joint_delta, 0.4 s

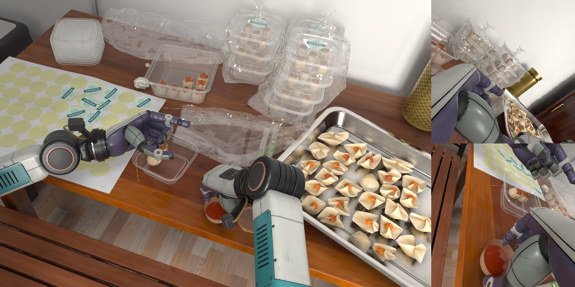R joints 35 55 -29 92 85 -68 -45, 526 -294 23, 0 0 -100, 51 86 0, 30, tips 15 12 122, 15 77 123, 6 37 87, -8 31 78, -18 32 70. L joints 36 9 -47 87 57 -13 61, 575 -185 139, 0 -100 0, -100 0 0, 44, tips 15 -4 122, 15 -90 122, 6 -36 87, -9 -31 78, -19 -33 70. Torso joints 328. Camera 85 -396 733, 64 17 -75, 33 -94 7

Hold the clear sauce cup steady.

R505500500501503493499482t501513498i501488499m500498496r500499496l502499496 L500500500500500500500501t500501500i500500500m500500500r500500499l500500501
